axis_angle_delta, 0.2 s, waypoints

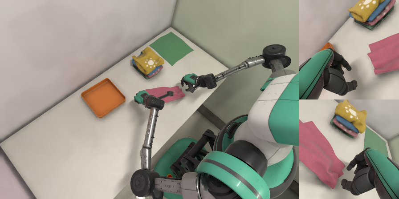R 411 -210 78, 0 0 -100, 98 -20 0, 13, tips 15 27 124, 15 67 125, 6 43 74, -10 40 66, -21 40 59. L 505 59 91, 0 0 -100, -97 25 0, 15, tips 15 -25 125, 15 -68 125, 6 -44 74, -10 -40 66, -22 -39 59. Base. Camera 231 420 992, 26 -39 -88, -71 -69 10

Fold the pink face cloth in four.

right position: 0.0 -2.8 1.4; rotation: 0.02 -0.01 1.00 2.7; gripper: 1.3; thumb: 0.0 0.0 0.0; index: 0.0 -0.1 0.0; middle: 0.0 0.0 0.0; ring: 0.0 0.0 0.0; little: 0.1 0.0 -0.1
left position: 0.1 -0.1 0.0; gripper: 1.6; thumb: -0.1 0.0 0.0; index: 0.0 0.0 0.0; middle: 0.0 0.0 0.0; ring: 0.0 0.1 -0.1; little: 0.0 -0.1 -0.1
base: 0.1 0.0 0.0
